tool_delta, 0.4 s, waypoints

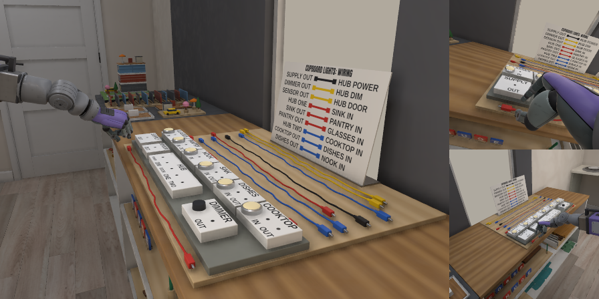R -331 302 1109, 7 89 44, 97 -17 19, 5, tips 15 30 122, 15 65 122, 6 36 86, -9 31 78, -18 32 70. Base. Camera 1212, 0 30 95, 100 1 0

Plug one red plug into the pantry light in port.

R497499506500500500501t500499500i500501500m500501501r500500500l501500501 B500500500
